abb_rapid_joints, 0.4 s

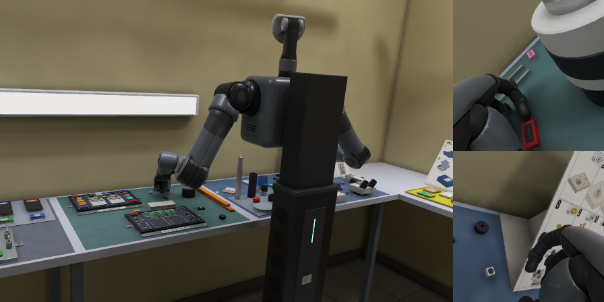R joints -21 35 8 114 11 -66 44, 423 -505 98, -1 -1 -100, 78 -62 0, 16, tips 17 23 108, 26 69 109, 6 44 75, -13 40 67. L joints -10 33 -21 107 18 -49 15, 482 264 2, 0 0 -100, -98 22 0, 25, tips 17 -18 107, 26 -74 109, 6 -44 75, -13 -40 67. Torso joints 701. Base. Camera -1026 972 588, 81 -55 -21, -55 -83 8
T_ROB_R: MoveAbsJ [-21.4,34.7,7.8,114.3,11.1,-66.3,44.3], vmax, fine, tool0;
T_ROB_R: g_MoveTo 16.3;
T_ROB_R: Set_thumb [17.0,23.4,107.8];
T_ROB_R: Set_index [25.9,68.6,108.8];
T_ROB_R: Set_middle [5.6,43.9,74.9];
T_ROB_R: Set_ring [-13.1,40.1,66.6];
T_ROB_L: MoveAbsJ [-10.1,32.8,-21.0,107.0,17.7,-48.5,14.7], vmax, fine, tool0;
T_ROB_L: g_MoveTo 24.5;
T_ROB_L: Set_thumb [17.2,-18.1,107.5];
T_ROB_L: Set_index [26.5,-74.3,109.5];
T_ROB_L: Set_middle [5.6,-44.0,75.1];
T_ROB_L: Set_ring [-13.1,-40.3,67.1];
Set_torso [701.0];
Set_base [0.0,0.0,0.0];

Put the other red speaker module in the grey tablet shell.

T_ROB_R: g_MoveTo 16.6;
T_ROB_R: Set_thumb [17.0,23.1,107.8];
T_ROB_R: Set_index [25.7,69.3,108.9];
T_ROB_R: Set_middle [5.6,43.9,75.0];
T_ROB_R: Set_ring [-13.1,40.1,66.7];
T_ROB_L: g_MoveTo 16.0;
T_ROB_L: Set_thumb [17.2,-23.1,107.5];
T_ROB_L: Set_index [25.2,-66.8,109.0];
T_ROB_L: Set_middle [5.6,-44.0,74.7];
T_ROB_L: Set_ring [-12.9,-40.1,66.6];
